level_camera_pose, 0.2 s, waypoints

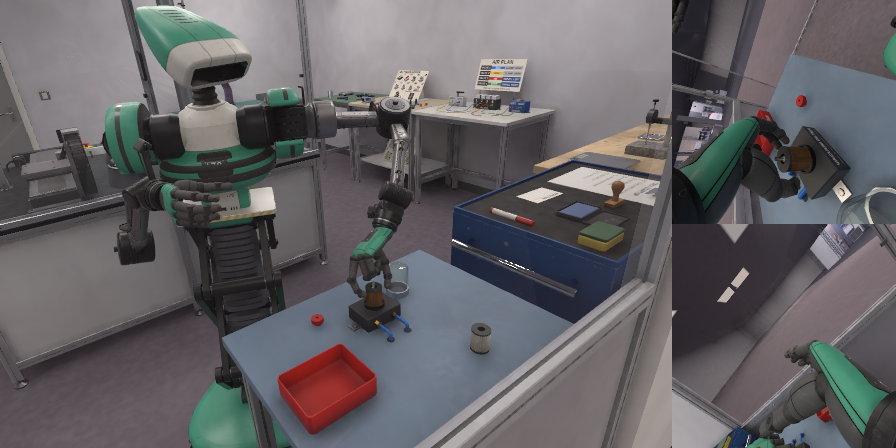R -244 258 751, 100 4 4, 4 -8 -100, 96, tips 15 -12 123, 21 106 124, 4 106 125, -13 107 122, -28 104 102. L 50 530 804, 18 90 -39, 90 1 44, 52, tips 15 -13 124, 24 -81 125, 6 -80 125, -10 -40 66, -21 -39 60. Base. Camera 611, -3 41 91, 100 7 0
R439565438600504504504492400096t500500500i500500500m500500500r500500500l500500500 L513632451518590461590501544052t500500500i500500500m500500500r500500500l500500500 B500500500

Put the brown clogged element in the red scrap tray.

L513634451518590461590501544053r500500499
